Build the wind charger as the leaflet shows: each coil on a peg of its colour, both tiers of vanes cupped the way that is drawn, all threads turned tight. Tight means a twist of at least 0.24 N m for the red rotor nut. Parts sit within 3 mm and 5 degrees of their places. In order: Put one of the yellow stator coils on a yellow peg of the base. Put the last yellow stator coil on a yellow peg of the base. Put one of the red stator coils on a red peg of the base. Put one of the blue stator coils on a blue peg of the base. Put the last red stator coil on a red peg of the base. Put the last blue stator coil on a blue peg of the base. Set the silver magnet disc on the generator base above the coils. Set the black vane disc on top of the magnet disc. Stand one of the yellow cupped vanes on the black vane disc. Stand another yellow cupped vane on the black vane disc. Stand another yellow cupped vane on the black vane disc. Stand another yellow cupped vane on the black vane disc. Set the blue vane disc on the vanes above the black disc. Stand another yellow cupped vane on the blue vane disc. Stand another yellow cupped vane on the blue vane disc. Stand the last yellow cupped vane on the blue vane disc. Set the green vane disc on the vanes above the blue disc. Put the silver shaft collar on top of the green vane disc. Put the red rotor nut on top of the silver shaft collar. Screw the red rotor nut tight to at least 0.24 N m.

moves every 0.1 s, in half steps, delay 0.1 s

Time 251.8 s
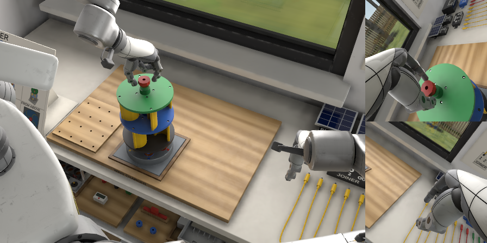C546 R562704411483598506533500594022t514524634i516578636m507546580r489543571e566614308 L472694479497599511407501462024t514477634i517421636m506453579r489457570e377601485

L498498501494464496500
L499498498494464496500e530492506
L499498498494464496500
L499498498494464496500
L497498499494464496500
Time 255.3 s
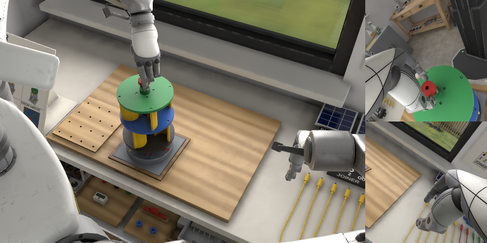C546 R562704412483598506533500594022t514524634i516578636m507546580r489543571e566614308 L472694479500600499476501597024t514477634i517421636m507453580r489457572e392613492

L498498494
hold
hold
L500496500503502501500t500497500i499504500
L503496501t501495500i500506500
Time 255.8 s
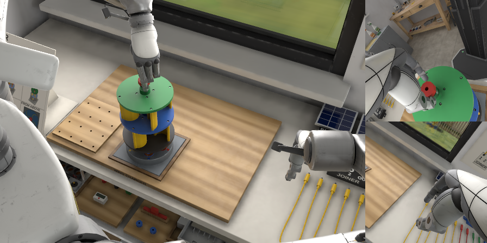C546 R562704411483598506533500594022t514524634i516578636m507546580r489543571e566614308 L472694479500600500477500597024t514477634i517422636m507453580r489457572e391613492

Li500506500
L501498497500502500500t501496500i500506499
L499498496t500501500i500506500
L499498496500504500500t499500500i500502500
L499498496500510500500t501491498i501510498m500500499r500500498
